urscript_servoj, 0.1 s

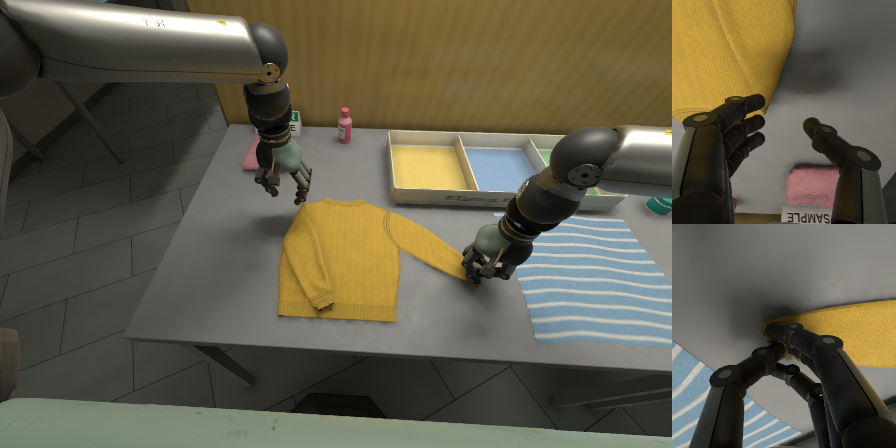R joints 115 57 -127 123 -67 3 96, 438 -286 20, 3 4 -100, 55 84 5, 0, tips 0 -8 143, 23 -9 141, 0 8 148, -23 -12 140. L joints 113 22 -119 88 -70 21 64, 587 143 86, 2 0 -100, 0 100 0, 40, tips 0 29 145, 23 -28 147, 0 -28 146, -23 -28 147. Torso joints 659. Base. Head 3 52. Camera 129 3 559, 61 3 -79, 5 -100 0
servoj([2.0086, 0.9914, -2.2153, 2.1483, -1.1690, 0.0451, 1.6693]) # right
rq_move(255) # right
set_thumb([0.000, -0.008, 0.143]) # right
set_index([0.023, -0.009, 0.141]) # right
set_middle([0.000, 0.008, 0.148]) # right
set_ring([-0.023, -0.012, 0.140]) # right
servoj([1.9698, 0.3886, -2.0812, 1.5428, -1.2213, 0.3595, 1.1246]) # left
rq_move(175) # left
set_thumb([0.000, 0.029, 0.145]) # left
set_index([0.023, -0.028, 0.147]) # left
set_middle([0.000, -0.028, 0.146]) # left
set_ring([-0.023, -0.028, 0.147]) # left
set_torso([0.659])
set_base([0.000, 0.000, 0.0000])
set_head([0.0513, 0.9070])

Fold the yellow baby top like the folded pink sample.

servoj([2.0152, 0.9750, -2.2085, 2.1478, -1.1832, 0.0619, 1.6677]) # right
set_thumb([0.000, 0.013, 0.132]) # right
set_middle([0.000, -0.012, 0.139]) # right
set_ring([-0.023, -0.013, 0.140]) # right
rq_move(174) # left
set_thumb([0.000, 0.030, 0.145]) # left
set_middle([0.000, -0.028, 0.147]) # left
set_ring([-0.023, -0.028, 0.146]) # left
set_base([0.000, 0.000, 0.0002])
